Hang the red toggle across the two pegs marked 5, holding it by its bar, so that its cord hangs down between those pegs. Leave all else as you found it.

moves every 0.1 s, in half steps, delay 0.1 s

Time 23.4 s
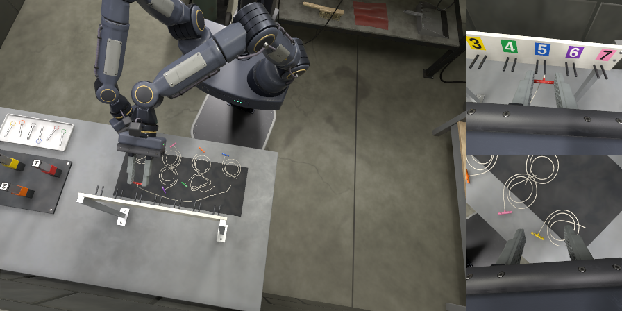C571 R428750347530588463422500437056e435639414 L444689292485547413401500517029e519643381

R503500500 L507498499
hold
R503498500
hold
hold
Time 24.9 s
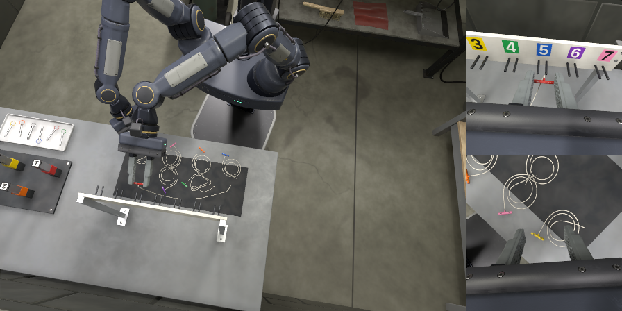C571 R428750347530588463422500437056e435639414 L444689292485547413401500517029e520642381

hold
hold
hold
hold
L504500492
L504502479500498500500
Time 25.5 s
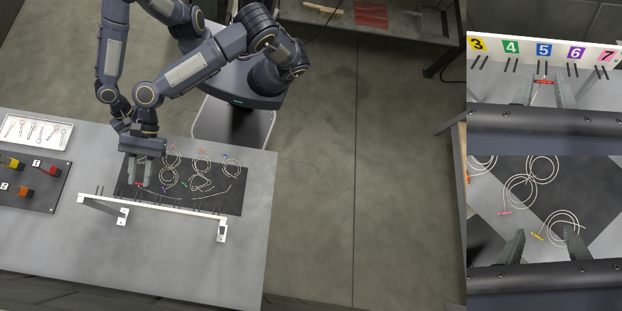C571 R428750347530588463422500437056e435639414 L444689292485547413401500517029e519643380

L503502472
L503502475
L501500479
L501502479
L500502487
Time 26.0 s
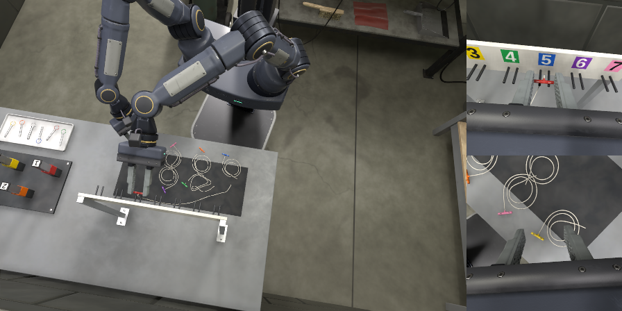C571 R428750347530588463422500437056e435639414 L444690285486547413401500516029e518646376

L502504493
hold
hold
hold
hold
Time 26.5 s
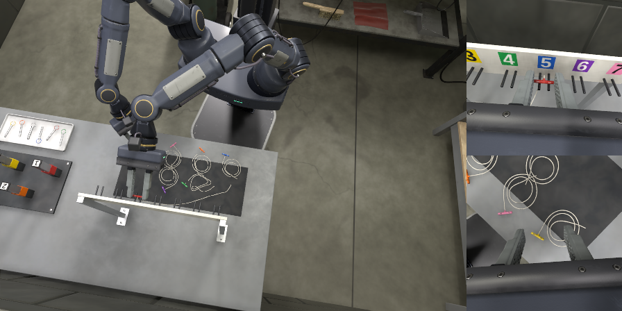C571 R428750347530588463422500437056e435639414 L444691284486547413401500516029e517646376

hold
hold
L504500502500500500513
hold
hold
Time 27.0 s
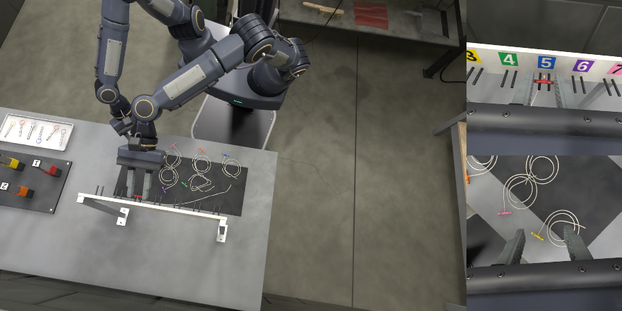C571 R428750347530588463422500437056e435639414 L444691284486547413401500516034e518646376

hold
L501498502
L503492510
L505486526500500500510e505486519
L510478548e512476531
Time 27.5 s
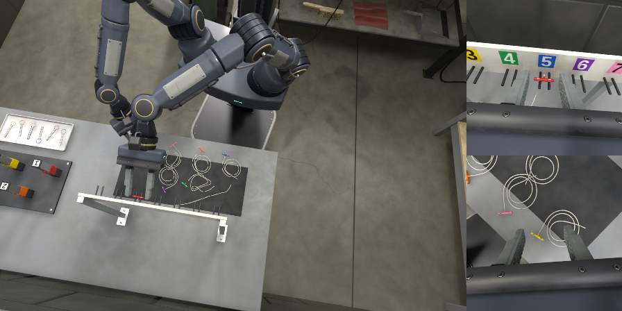C571 R428750347530588463422500437056e435639414 L445690286486547413401500516052e518645377

L512474567500500500513e521470539
L516470582
L518468593500500500505
L516474582
L512482557
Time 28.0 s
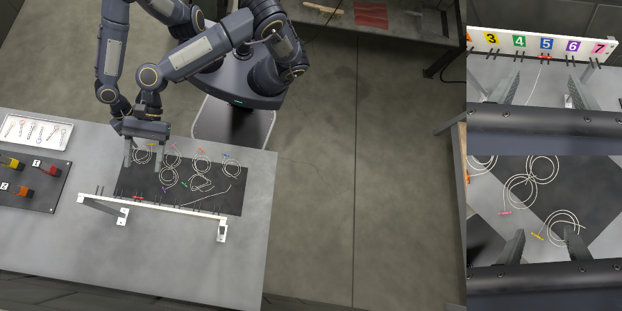C571 R428750347530588463422500437056e435639414 L448684306485547413401500516070e525636388

L508490532
hold
hold
hold
hold
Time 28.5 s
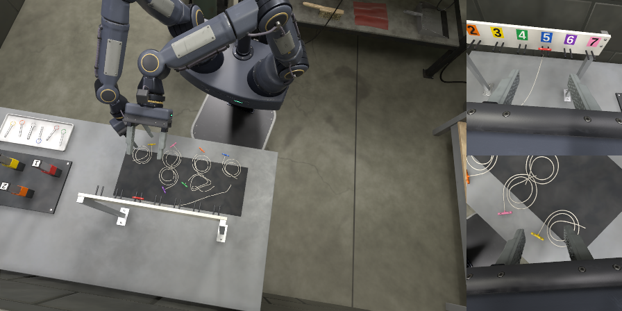C571 R428750347530588463422500437056e435639414 L448682310486547413401500516070e527635390

hold
hold
hold
hold
hold
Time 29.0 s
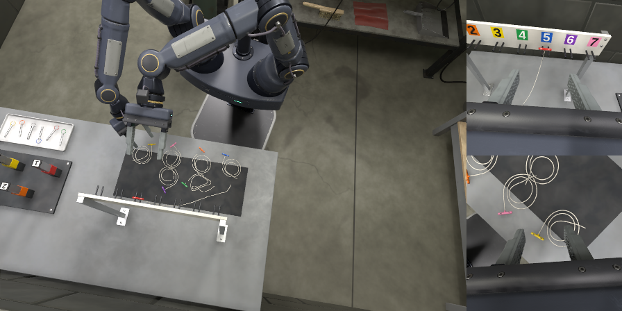C571 R428750347530588463422500437056e435639414 L448682310486547413401500516070e527635390

hold
hold
hold
hold
hold
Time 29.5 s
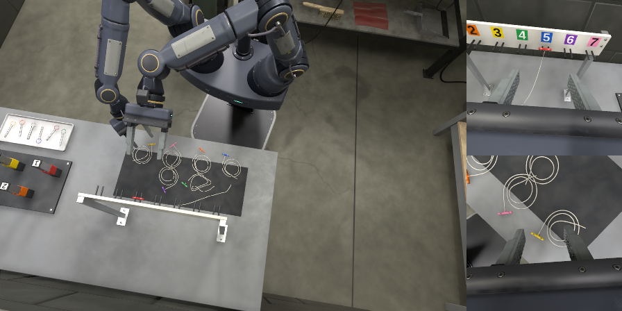C571 R428750347530588463422500437056e435639414 L448682310486547413401500516070e527635390

hold
hold
hold
hold
hold
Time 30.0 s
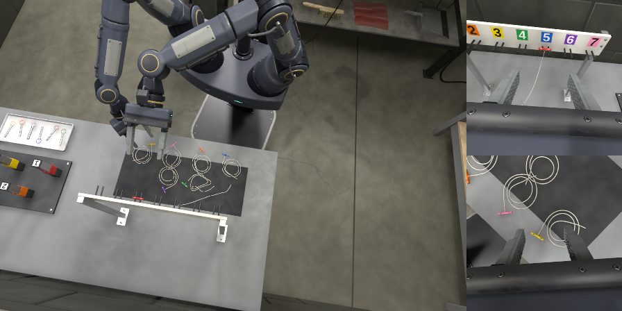C571 R428750347530588463422500437056e435639414 L448682310486547413401500516070e527635390

done
